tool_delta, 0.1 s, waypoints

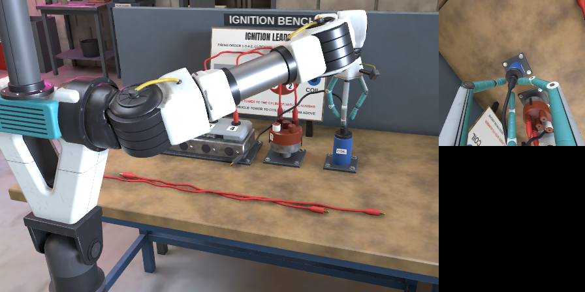R 358 539 1284, 5 98 17, -97 9 -22, 31, tips 0 -22 200, 19 11 200, -19 11 199. Base. Camera 699, -2 43 90, 100 4 0

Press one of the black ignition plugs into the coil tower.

R501500500500499500501t500500500i500500500m500500500 B500500500
